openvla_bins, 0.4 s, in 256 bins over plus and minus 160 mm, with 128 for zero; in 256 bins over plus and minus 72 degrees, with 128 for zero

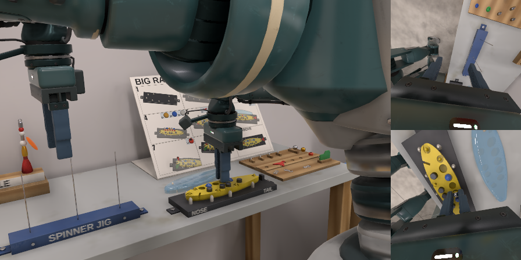R 64 107 819, 3 97 23, -37 -20 91, 13. L -211 23 540, 3 97 23, -53 -18 83, 63. Base. Camera 341, -3 -97 -23

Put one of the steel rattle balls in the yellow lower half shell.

128 131 129 128 128 128 66 128 128 128 128 128 128 146 128 128 128
